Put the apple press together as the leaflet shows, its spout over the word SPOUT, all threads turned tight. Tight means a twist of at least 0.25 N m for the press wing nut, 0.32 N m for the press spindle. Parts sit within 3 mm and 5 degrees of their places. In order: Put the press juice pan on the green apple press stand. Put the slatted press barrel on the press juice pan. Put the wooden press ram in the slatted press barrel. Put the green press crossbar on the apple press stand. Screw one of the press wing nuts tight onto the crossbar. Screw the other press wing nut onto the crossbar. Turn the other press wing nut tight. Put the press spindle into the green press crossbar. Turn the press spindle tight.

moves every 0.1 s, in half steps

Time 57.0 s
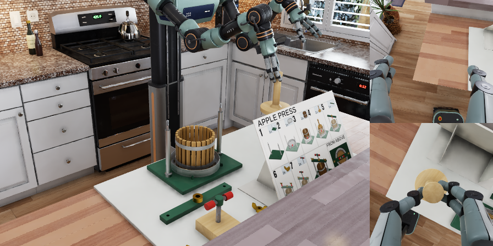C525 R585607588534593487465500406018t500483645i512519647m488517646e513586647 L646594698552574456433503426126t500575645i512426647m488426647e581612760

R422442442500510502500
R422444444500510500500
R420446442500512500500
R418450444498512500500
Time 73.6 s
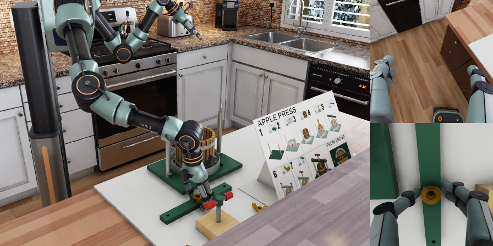C525 R512678493511599509566500425038t500474645i512525647m488533647e432595509 L513594714566574516521503402126t500575645i512426647m488426647e424612698

Rt500505500i500495500m500499500
Rt500499500i500499500
Rt500511496i500491497m500490498
Rt500524490i500481493m500479495
R496494502t500532484i500474489m500472492
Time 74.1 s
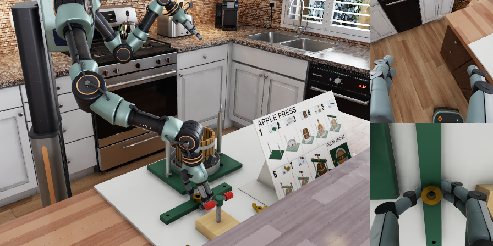C525 R512678493511599509566500425030t500478644i512523646m488525645e432595509 L513594715566574516521503402126t500575645i512426647m488426647e424612698

R494468498t500529486i500473489m500481494
R492440495t500531485i500471488m500481494
R491418493m500480493
R490412497t500530485
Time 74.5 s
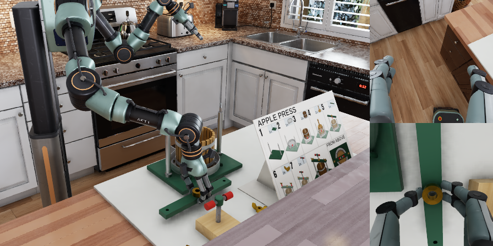C525 R511669492510599510566500425028t500479644i512523646m488524645e429589503 L513594714566574516521503402126t500575645i512426647m488426647e424612699

R490440501
hold
hold
hold
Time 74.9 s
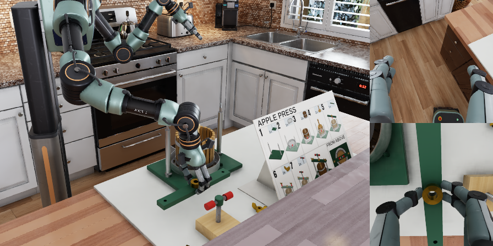C525 R510663492510599510566500425028t500479644i512523646m488524645e428584499 L513594714566574516521503402126t500575645i512426647m488426647e424612699

hold
hold
hold
R492488505
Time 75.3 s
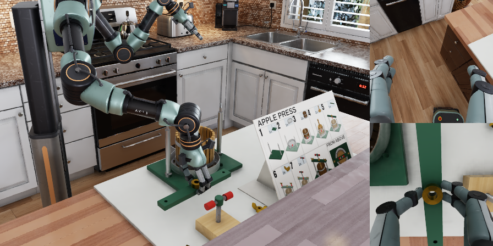C525 R510663492510599510566501425028t500479644i512523646m488524645e428584499 L513594714566574516521503402126t500575645i512426647m488426647e424612699

hold
hold
hold
R506458534498500498500
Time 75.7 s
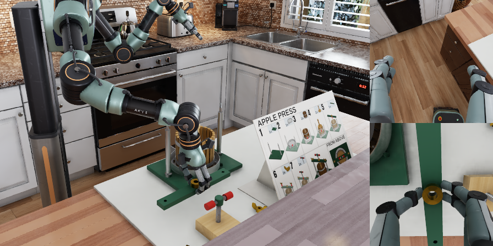C525 R510663492510599510566501425028t500479644i512523646m488524645e427584499 L513594714566574516521503402126t500575645i512426647m488426647e424612699

R517426565496500498500
R520410581496500496500
R516412579496502498500
R512414577
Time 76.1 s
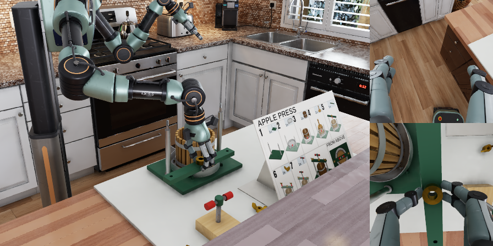C525 R514648506512599507565497424028t500479644i512523646m488524645e428579496 L513594714566574516521503402126t500575645i512426647m488426647e424612699

R512414577500502500500
R506416578
R502416580502502500500
R494418583
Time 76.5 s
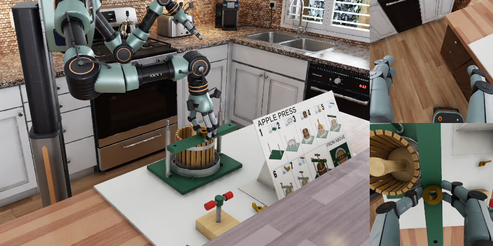C525 R516634520512599506564497424028t500479644i512523646m488524645e432580498 L513594714566574516521503402126t500575645i512426647m488426647e424612699

R488420587
R486432577500500498500
R485444565
R487464539
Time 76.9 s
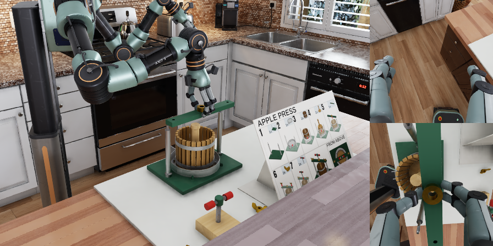C525 R514619539513599506564497423028t500479644i512523646m488524645e438586504 L513594715566574516521503402126t500575645i512426647m488426647e424612699

R491480519t500529486i500470487m500479492
R494490506
hold
hold
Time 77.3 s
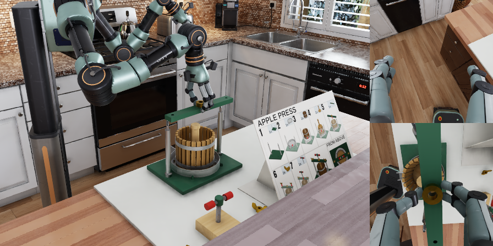C525 R514618541512599507564497423028t500479644i512523646m488524645e439587506 L513594714566574516521503402126t500575645i512426647m488426647e424612698

hold
hold
hold
R487494511500502500500
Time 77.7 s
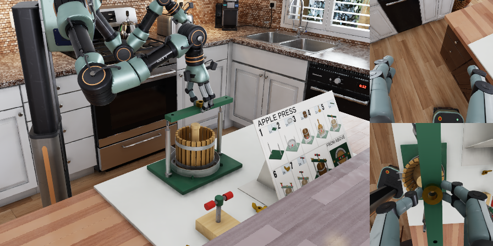C525 R514618541512599507564497423028t500479644i512523646m488524645e439588506 L513594714566574516521503402126t500575645i512426647m488426647e424612699

R477496520
R474496526
R478494524500500502500
R483498517
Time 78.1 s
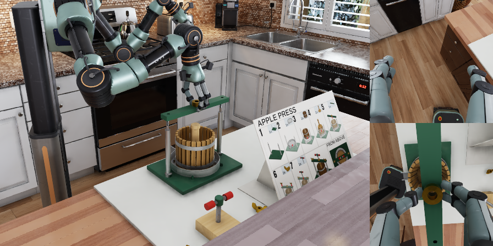C525 R510619545511599507563498423028t500479644i512523646m488524645e438590507 L513594714566574516521503402126t500575645i512426647m488426647e424612699

R493500509
R496502504
R498500504
R492498503
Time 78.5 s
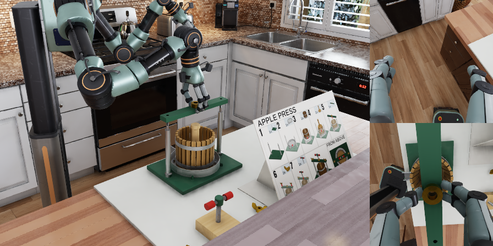C525 R510621546511599507563498423028t500479644i512523646m488524645e437592508 L513594714566574516521503402126t500575645i512426647m488426647e424612698

R490496501
R492496499
R498496498
R498496500
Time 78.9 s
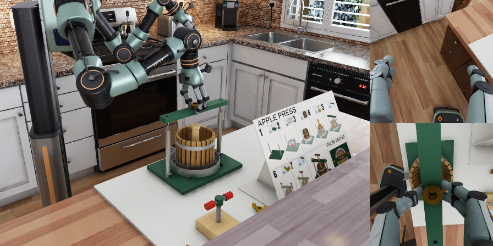C525 R510621546511599507563498423028t500479644i512523646m488524645e436591507 L513594714566574516521503402126t500575645i512426647m488426647e424612699

R496496504
hold
hold
hold
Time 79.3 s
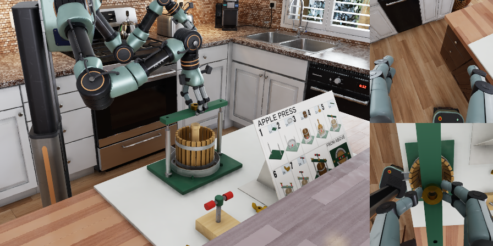C525 R510622546511599507563498423028t500479644i512523646m488524645e436592508 L513594714566574516521503402126t500575645i512426647m488426647e424612699

R496498504
R496506504
R492508501
R490504499
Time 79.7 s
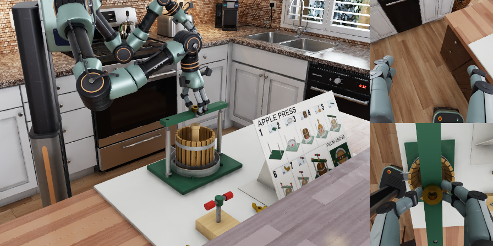C525 R510625546511599507563498423028t500479644i512523646m488524645e436593508 L513594714566574516521503402126t500575645i512426647m488426647e424612699

R494500502
R498502506t500528487m500478491
R498512504
R496520502
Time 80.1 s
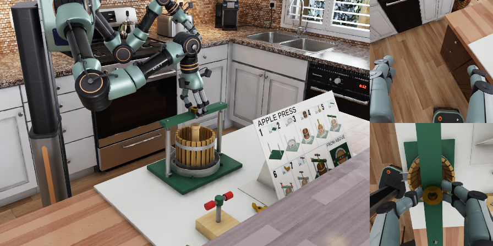C525 R510625546512599507563498423028t500479644i512523646m488524645e435593509 L512594714566574516521503402126t500575645i512426647m488426647e424612698

R496522502
Rt500530485i500472490m500480494
hold
hold
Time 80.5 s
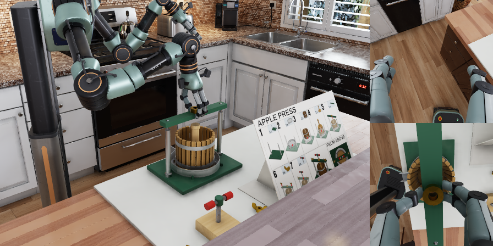C525 R509625546513599506563497423028t500480644i512524646m488524645e435594509 L512594715566574516521503402126t500575645i512426647m488426647e424612698

R494506500
R494496498
R496496504
R497498508
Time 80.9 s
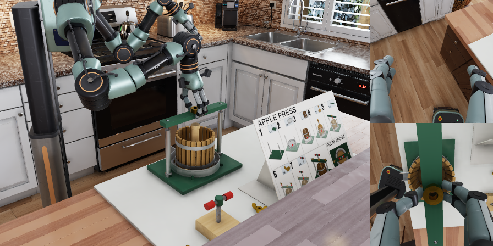C525 R510625546511599507563498423028t500480644i512524647m488525645e435593508 L513594715565574516521503402126t500575645i512426647m488426647e424612698

R496498502
R496500494
R496502498
R498500506
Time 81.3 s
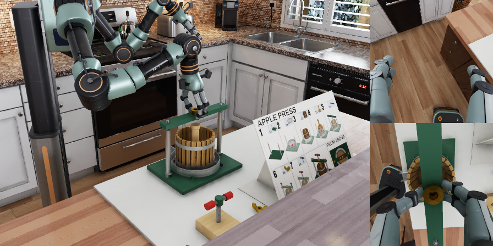C525 R510626546511599507563498423028t500480644i512524647m488525646e435593508 L513594715566574516521503402126t500575645i512426647m488426647e424612699

R496502506
R494506502
R494504500
R494496502i500470488m500478492
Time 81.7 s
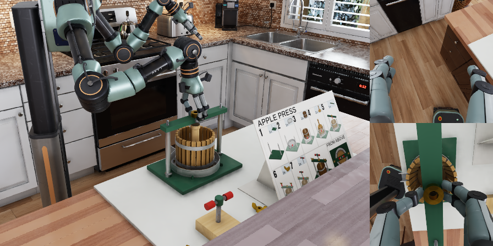C525 R510629546511599507563498423028t500480644i512524647m488525646e434595509 L513594714566574516521503402126t500575645i512426647m488426647e424612699

hold
hold
R496498502t500522490i500477492m500483494
Rt500508497i500492498m500494498
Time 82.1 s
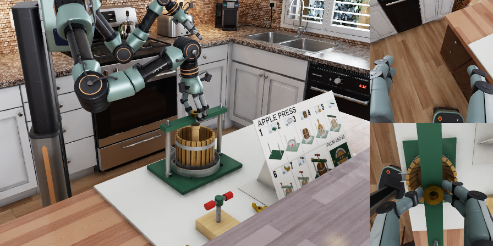C525 R510629546511599507563498423028t500480644i512525647m488525646e434595509 L513594714566574516521503402126t500575645i512426647m488426647e424612698

R496498502t500499500i500501500m500501500
Rt500498500i500502500m500502500
Rt500497500i500503500m500503500
Rt500497500i500504500m500504500
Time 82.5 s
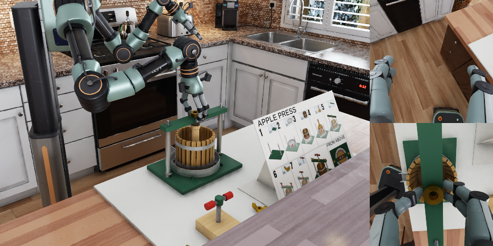C525 R509629546511599507563498423035t500476644i512528648m488528646e434595510 L513594715566574516521503402126t500575645i512426647m488426647e424612698

Rt500493500i500505499m500506500
Rt500493501i500503499m500503500
Rm500500501
Rt500497501
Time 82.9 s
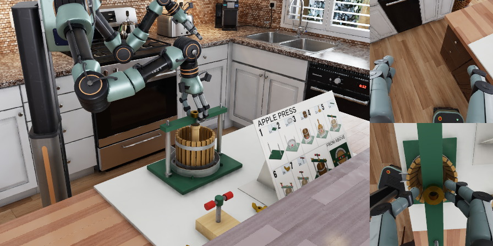C525 R509629546511599507563498423045t500470645i512531647m488531647e434595510 L513594715566574516521503402126t500575645i512426647m488426647e424612698

R496492500
R496468500
R498438498500502498500t500499500
R501418482500510498500
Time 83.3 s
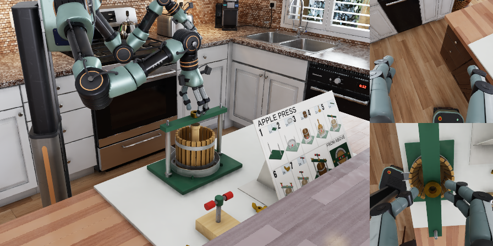C525 R510621546512599507562498422046t500468645i512531647m488531647e436592508 L513594715566574516521503402126t500575645i512426647m488426647e424612698

R503412462500518500500
R504426444502522502500
R505446435502520502500
R501472458500512502500
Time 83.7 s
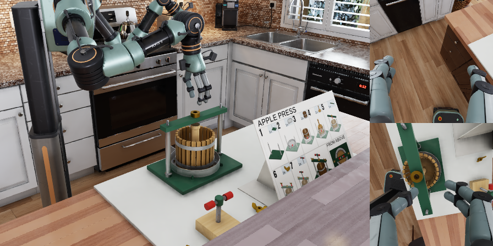C525 R511607534512599506550499414046t500468645i512531647m488531647e436572496 L513594714566574516521503402126t500575645i512426647m488426647e424612698

R499490486
hold
hold
hold
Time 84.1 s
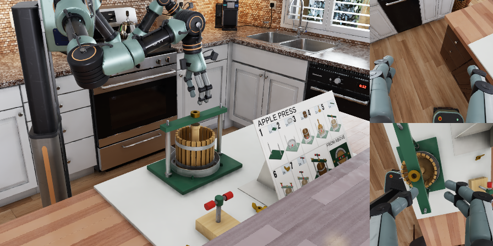C525 R512607534511599505550499413046t500468645i512531647m488531647e437571496 L513594715566574516521503402126t500575645i512426647m488426647e424612698

hold
R494498498
R494500498
hold
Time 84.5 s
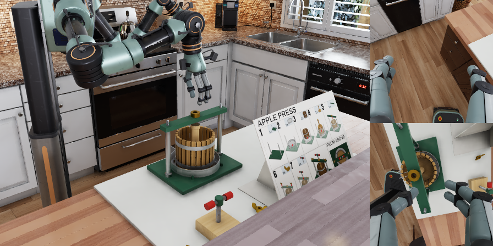C525 R511607533512599505550499413046t500468645i512531647m488531647e436571495 L513594714566574516521503402126t500575645i512426647m488426647e424612698

hold
hold
B502496504
B507485514
B513471528
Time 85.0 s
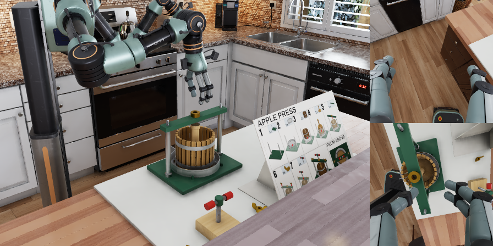C525 R513606534512599505551498414046t500468645i512531647m488531647e440571494 L512594716566574517522503403126t500575645i512426647m488426647e424612697

B519459539
R509508485 B521455542
B520458539
B514468530
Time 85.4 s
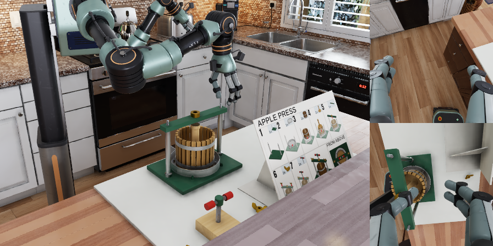C525 R537608533510599507561499421046t500468645i512531647m488531647e466571487 L514594713563574525534503406126t500575645i512426647m488426647e427612686

B507484516
hold
hold
hold
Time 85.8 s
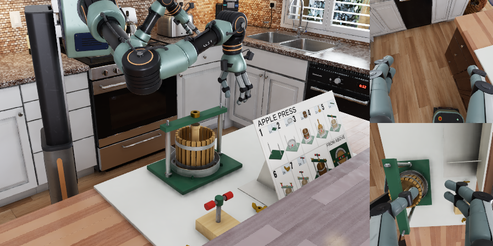C525 R540607536511599507563499423046t500468645i512531647m488531647e472570485 L512594715562574527536503407126t500575645i512426647m488426647e427612686

hold
hold
hold
hold
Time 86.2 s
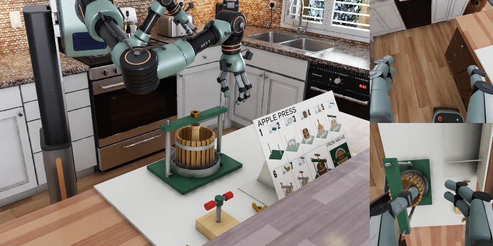C525 R541607534510599507563499422046t500468645i512531647m488531647e472571486 L513594714562574527536503407126t500575645i512426647m488426647e428612684

hold
hold
hold
R486512477497512510500t500505500i500495500m500494500
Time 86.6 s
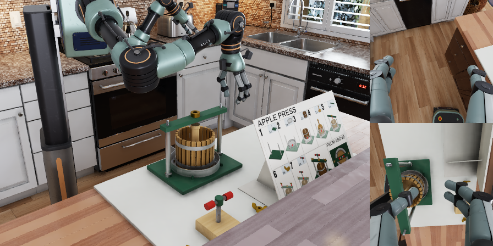C525 R540607535511599507563499422046t500468645i512531647m488531647e472570485 L512594715562574527536503407126t500575645i512426647m488426647e428612684

R478528451496522522500
R476534440496526526500t500505500i500495500m500495500
R475536438498528526500t500501500i500499500m500498500
R481544433500528524500t500506499i500495499m500494499
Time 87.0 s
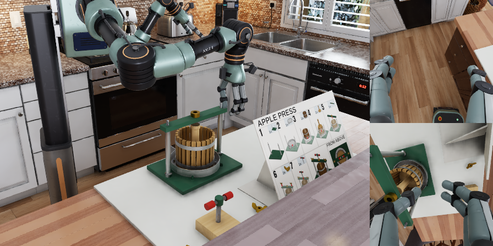C525 R536614524494600504548506412036t500473645i512526647m488525647e470567483 L513594714562574527536503407126t500575645i512426647m488426647e428612684

R491554428503528520500t500502500i500498500m500499500
R507564425507524512500t500505499i500496499m500496499
R519572424508522501500t500499500i500500501m500502500
R525578428505522490500
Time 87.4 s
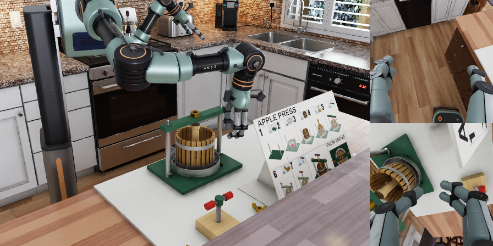C525 R537628508486598511530515406029t500477645i512523646m488522646e468568482 L512594714562574527536503407126t500575645i512426647m488426647e428612684

R527578432499520482500t500498501 L498498500
R530580440492520478500
R534580449490520477500
R539586453490520477500
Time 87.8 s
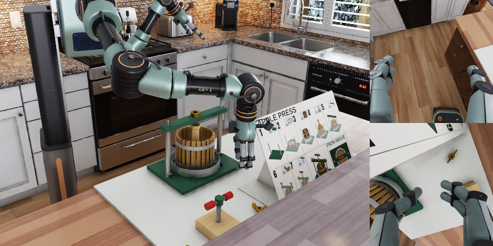C525 R545646494501600510516509402032t500475646i512524647m488524646e466574484 L513594714562574527536503407126t500575645i512426647m488426647e428612684

R543584459489520481500
R544580467489518485500
R540570475489516487500
R525542486
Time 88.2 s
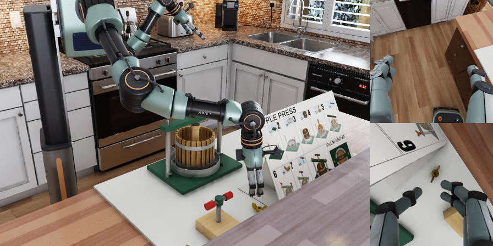C525 R554663486512599502504502400032t500475646i512524647m488524646e469588494 L513594714562574527536503407126t500575645i512426647m488426647e428612684

hold
R500494502498500496500
hold
hold
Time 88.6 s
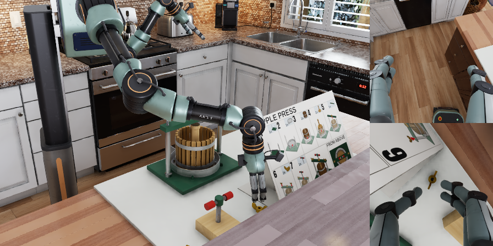C525 R555665486514599501503500400032t500475646i512524647m488524646e470589495 L513594714562574527536503407126t500575645i512426647m488426647e428612684

hold
hold
R500498504
R500496504
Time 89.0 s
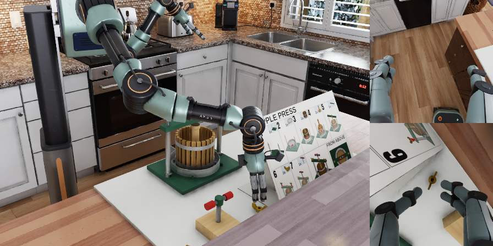C525 R556665486514599500503500400032t500475646i512524647m488524646e470590496 L513594714562574527536503407126t500575645i512426647m488426647e428612684

hold
hold
hold
R502516500
R506536498
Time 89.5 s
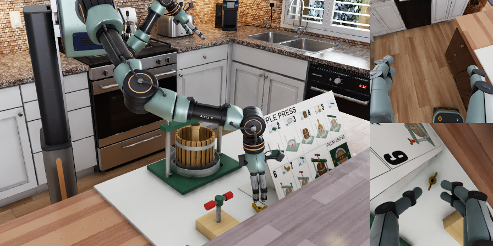C525 R556667486514599500503500400032t500475646i512524647m488524646e471590497 L512594714562574527536503407126t500575645i512426647m488426647e428612684

R504542500
R504538502
R502534502500500500500
R500528502
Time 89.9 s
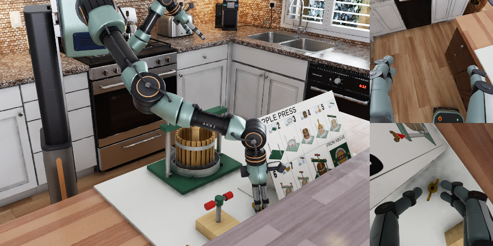C525 R558676486514599501503501400032t500475646i512524647m488524646e476594504 L513594714562574527536503407126t500575645i512426647m488426647e428612684

R498514502
hold
R496500500
hold
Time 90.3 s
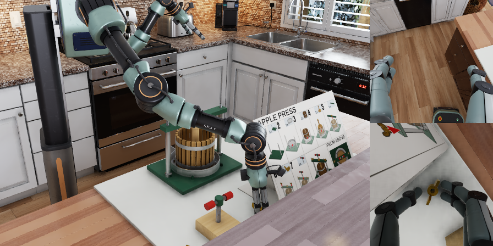C525 R558678486514599501503500400032t500475646i512524647m488524646e477594505 L513594714562574527536503407126t500575645i512426647m488426647e428612684

hold
Rt500505500i500495500m500497501
Ri500494500m500496501
Rt500505500i500494500
Rt500505500i500494500m500494500
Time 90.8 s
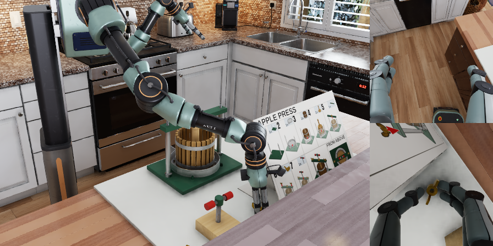C525 R558677485514599500503500400024t500480646i512519647m488522647e477594505 L512594714562574527536503407126t500575645i512426647m488426647e428612684

Rt500505500i500494500m500494500
Rt500505500i500494500m500494500
Rt500505500i500493499m500493499
Rt500501500i500498499m500492499
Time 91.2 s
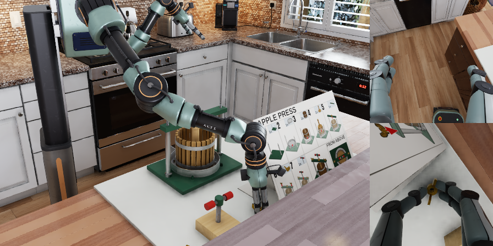C525 R558677485514599500503500400017t500484646i512514648m488521648e477594505 L513594714562574527536503407126t500575645i512426647m488426647e428612684

hold
Rm500493499
hold
Rm500494499
Rm500494500
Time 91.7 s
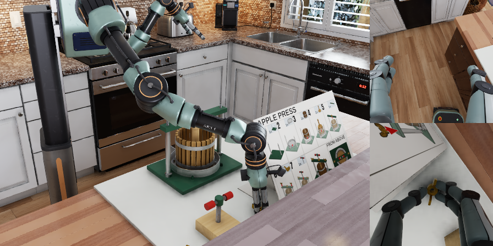C525 R558678485514599500503500400013t500484646i512514647m488514647e477594505 L513594714562574527536503407126t500575645i512426647m488426647e428612684

hold
Rm500494500
Rm500493499
Rm500492499
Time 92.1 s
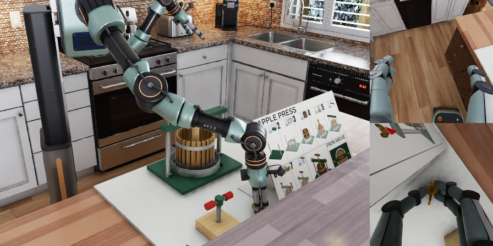C525 R558677485514599500503500400013t500484646i512514647m488512648e477594505 L512594714562574527536503407126t500575645i512426647m488426647e428612684

Rt500505498i500497499m500495498
Rt500509497i500494498m500493497
Rt500512495i500491497m500490495
R496496506m500489495
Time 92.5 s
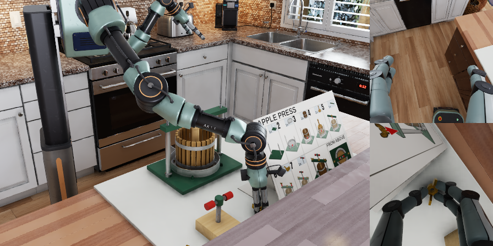C525 R558677485514599500503500400010t500486645i512514647m488511647e477594505 L513594714562574527536503407126t500575645i512426647m488426647e428612684

R492472505i500490496
R490442499500502500500t500509497i500492497m500492497
R488424499500500500500t500508497i500493497
R486418499500496500500
